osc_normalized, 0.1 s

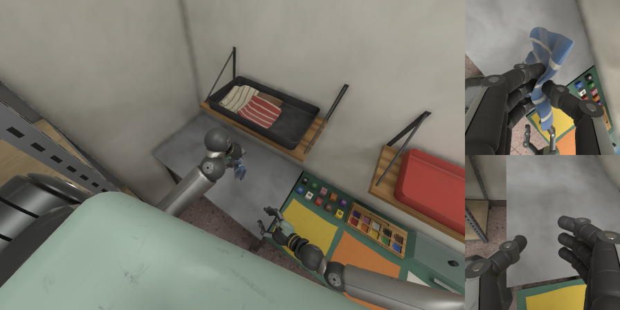R 367 -25 141, 43 73 -53, 90 -35 26, 39, tips 0 -29 145, 23 28 147, 0 28 147, -23 28 146. L 489 170 334, 41 -8 -91, 62 -71 34, 1, tips 0 7 143, 23 -6 145, 0 -12 147, -23 -6 145. Base. Head 23 54. Camera 121 27 913, 53 23 -81, 39 -92 0

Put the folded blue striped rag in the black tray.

[0.000, 0.000, 0.000, 0.000, 0.000, 0.000, 0.37, 0.000, 0.000, 0.000, 0.000, 0.000, 0.000, 0.000, 0.000, 0.000, 0.000, 0.000, 0.000, 0.014, -0.010, 0.057, -0.042, -0.024, 0.065, 0.99, 0.000, 0.000, 0.000, 0.000, 0.000, 0.000, 0.000, 0.000, 0.000, 0.000, 0.000, 0.000, 0.000, 0.000, 0.000, 0.000, 0.000]
